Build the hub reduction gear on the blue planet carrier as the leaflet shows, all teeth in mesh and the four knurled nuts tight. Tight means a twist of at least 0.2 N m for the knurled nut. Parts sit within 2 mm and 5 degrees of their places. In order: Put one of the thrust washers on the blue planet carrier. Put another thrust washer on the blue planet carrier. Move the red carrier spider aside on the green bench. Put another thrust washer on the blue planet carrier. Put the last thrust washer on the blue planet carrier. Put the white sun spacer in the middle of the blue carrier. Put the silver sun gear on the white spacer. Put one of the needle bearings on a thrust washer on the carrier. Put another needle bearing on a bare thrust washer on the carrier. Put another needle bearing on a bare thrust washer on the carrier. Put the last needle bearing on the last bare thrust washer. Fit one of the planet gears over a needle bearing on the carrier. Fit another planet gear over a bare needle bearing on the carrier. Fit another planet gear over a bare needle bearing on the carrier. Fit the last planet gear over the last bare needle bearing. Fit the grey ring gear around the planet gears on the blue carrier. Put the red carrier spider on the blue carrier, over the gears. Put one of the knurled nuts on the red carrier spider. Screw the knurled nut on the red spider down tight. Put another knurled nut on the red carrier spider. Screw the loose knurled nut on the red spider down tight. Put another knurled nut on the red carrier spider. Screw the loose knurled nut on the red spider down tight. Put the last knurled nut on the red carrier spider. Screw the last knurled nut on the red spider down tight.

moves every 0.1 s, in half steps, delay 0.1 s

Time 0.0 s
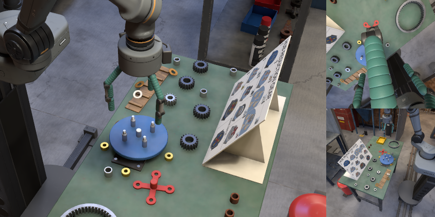C544 R496705461500600500465500406128e446625492

hold
B500495500
B500483500
B500468500
B500455501
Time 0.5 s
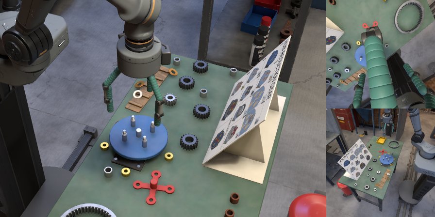C544 R494705456500600499465499406128e444625485

B500446501
B500444501
B500448500
B499457500
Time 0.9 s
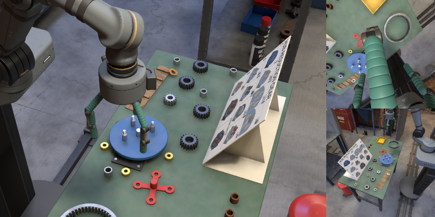C544 R487706435500600500466500406128e438625469

B499470501
B500486501
hold
hold
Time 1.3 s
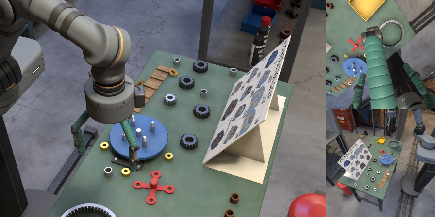C544 R483706425500600500466500406128e433625456

hold
hold
hold
hold
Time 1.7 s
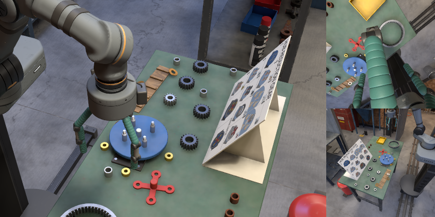C544 R483705426500600500466500406128e433625456

hold
hold
hold
hold
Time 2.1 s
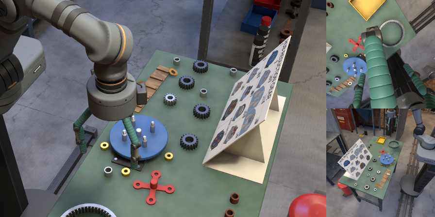C544 R483705426500600500466500406128e433625456

R500506500e500506500
R500518500e500518500
R500534500e500532500
R500546500e500540500
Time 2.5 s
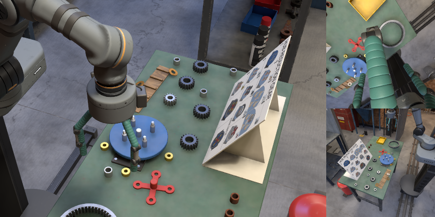C544 R483708426500600500466500406128e433627456

R500552500e500542500
R500546500e500542500
R500542500e500542500
R500540500e500542500
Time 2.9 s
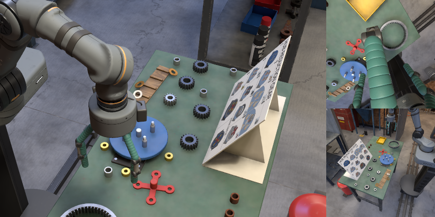C544 R483719426500600500466500406128e433636456

R500540500e500542500
R500542500e500542500
R500542500e500542500
R500540500e500542500
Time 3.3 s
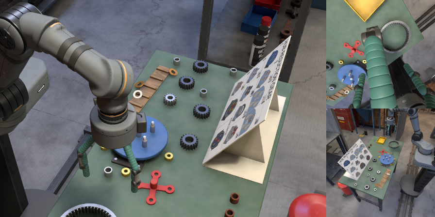C544 R483729426500600500466500406128e433648456

R500530500e498540500
R500516500e498528502
hold
hold
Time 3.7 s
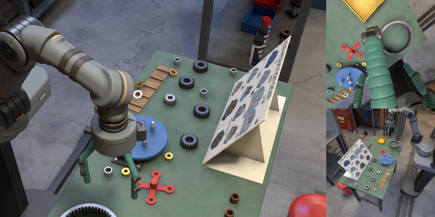C544 R483733426500600500466500406128e433653456

hold
hold
R500502504500500500460
R502506524500504500460
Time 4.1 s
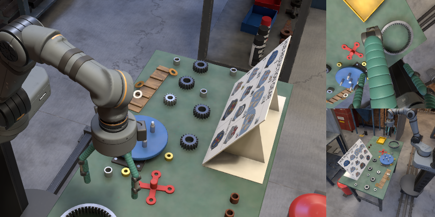C544 R483733426500600500466500406128e433653456

R503512550500508498460
R505520576500510496460
R504524596500514494460
R506526604502516496460
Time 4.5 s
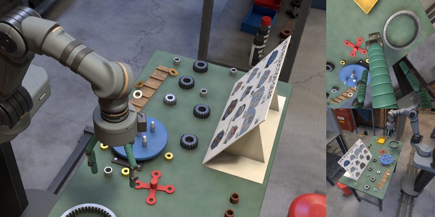C544 R484737438502600500460501408103e431651462

R506526604502516496460
R506524602502514496467
R506522604502514494500
R506522606502516494500
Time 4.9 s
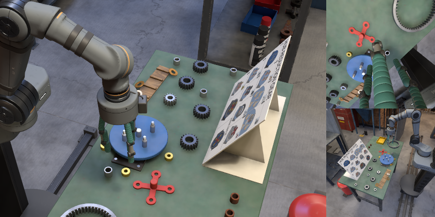C544 R485742461506600500449503414067e427648472

R508524606502516496500
R508526604504514496500
R506526604504514494500
R504528604504516494500
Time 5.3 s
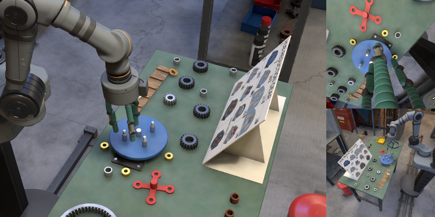C544 R486748484509600500440506420057e427647482

R506528606504516496500
R508528604504516496500
R508526602504516494500
R504522602504514494500
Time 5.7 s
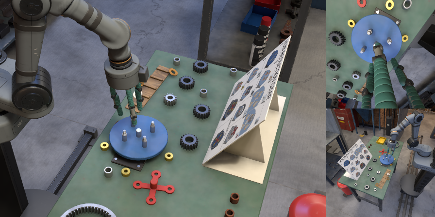C544 R488754507513599501431510428057e431647492

R502522604504514496500
R504524608504516496500e531506559
R506526606504516494500
R506528602504514494500
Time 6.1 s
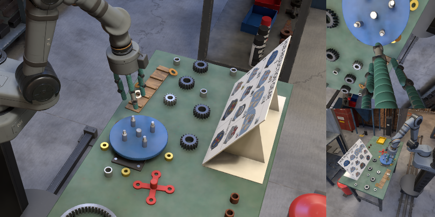C544 R488759530517599501424513437057e436648505

R506528602504514494500
R506526602504516494500
R506526602506516494500
R506528602506514494500
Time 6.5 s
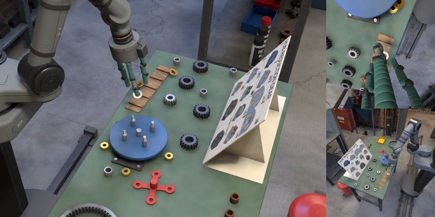C544 R490765552520598501418518446057e442650522

R504528600504514494500
R504522584504512494500
R507514562504510496500
R505506532
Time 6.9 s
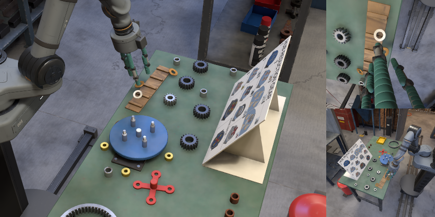C544 R490771572524597501413522455057e446655540

hold
hold
hold
R502510498498510492495
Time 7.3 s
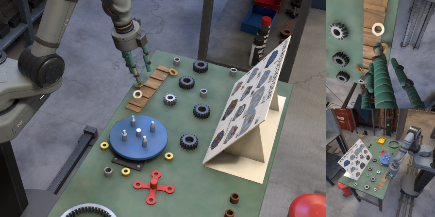C544 R491771574524597502413523457057e446656543

R506520500496522484500
R508524502494526480500
R512522500496524480500
R512524498498516486500
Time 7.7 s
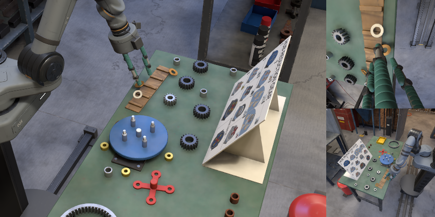C544 R492775574534594495410531469052e446658549

R512524498e514526504
R508516500e510518490
R502506498500500500480
hold
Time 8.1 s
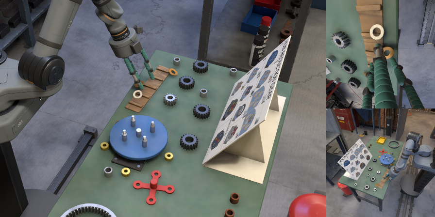C544 R495779574538592493410535474052e448663551

hold
hold
hold
hold
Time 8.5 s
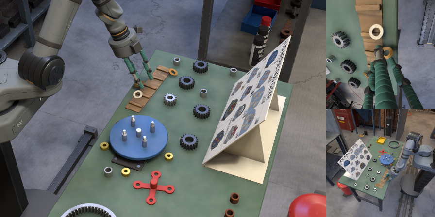C544 R494779574538592493410535473043e448663551

hold
hold
hold
hold
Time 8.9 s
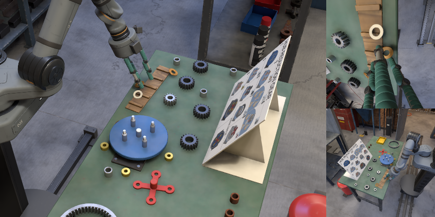C544 R494779574538592493410535473042e448663551

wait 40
R500496500
R496480500
R496460496
R507450474504508506500
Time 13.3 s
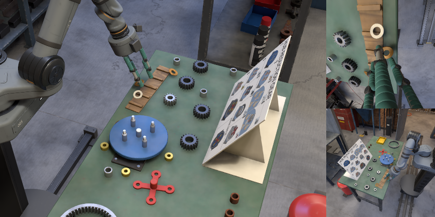C544 R494775574538592493410535473042e446660549

R523452452510518514500
R537472435512524520500
R547492425512526524500
R549508423512528524500
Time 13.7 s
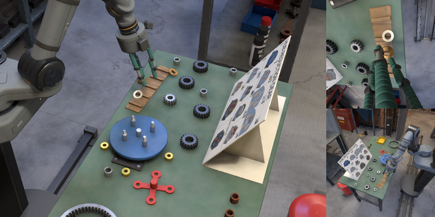C544 R499768563527596495404526488042e448656539

R549516425512528522500
R547526429510526522500
R541534437508526522500
R529542457506522518500
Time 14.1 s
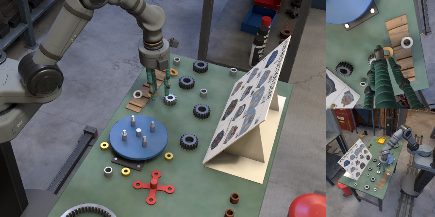C544 R509773547508600498401508509042e461661528

R514542478504512512500
R504534494502488504500
R502522500500466500500
R500514500500472500500
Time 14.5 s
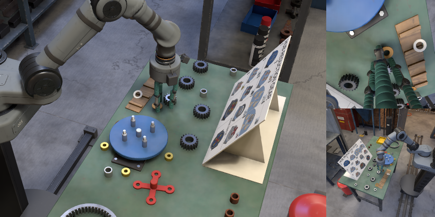C544 R513781543500600500400500505042e472669525

R500508500500488500515
R500504500500498498510
R500500500
hold
